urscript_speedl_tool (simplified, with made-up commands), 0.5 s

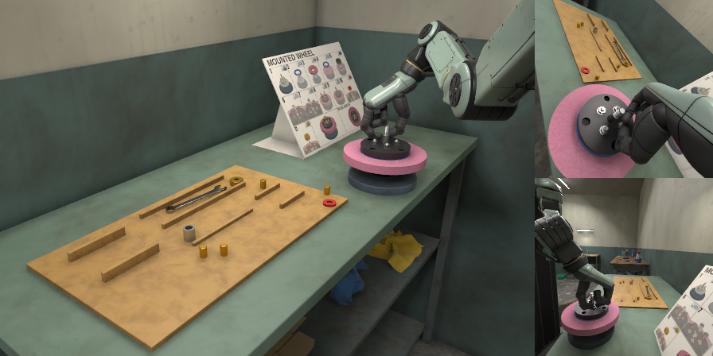R 290 390 1115, 7 100 0, -100 7 2, 0, tips 21 42 129, 25 67 131, 8 53 80, -14 50 71. Base. Camera 493, 0 41 91, 100 0 0

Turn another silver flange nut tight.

speedl(in_tool([0.000, -0.007, 0.000, 0.01, 0.09, 1.33]), a=5)
rq_move(255)
set_thumb([0.001, 0.006, -0.004])
set_index([0.001, -0.004, -0.003])
set_middle([0.000, 0.001, -0.002])
set_ring([0.000, 0.000, -0.002])
set_base([0.000, 0.000, 0.000])
